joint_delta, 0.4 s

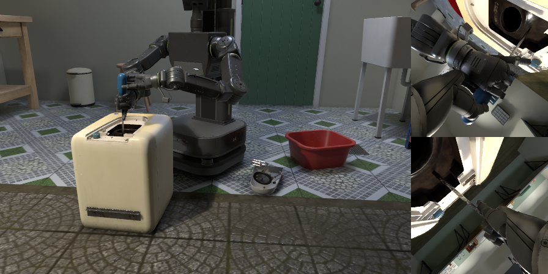R joints 68 -3 -83 57 -16 -42 -7, 716 107 499, 94 -32 -6, 31 94 -17, 0, tips 53 81 66, 19 39 47, 4 31 62, -9 29 61, -24 43 67. L joints 46 36 -34 85 104 -39 -149, 675 135 567, 95 -32 1, 32 93 21, 25, tips 11 -21 104, 15 -60 106, 3 -58 104, -13 -53 102, -23 -53 92. Torso joints 228. Base. Camera 1471 1119 779, -76 -57 -31, -60 80 0

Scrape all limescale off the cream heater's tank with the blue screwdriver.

R489676491778519405478500t500499501i500502499m500501495r500500496l500498498 L527515395631312603741485t501460479i502530488m500513495r501505498l500500500 B500500500
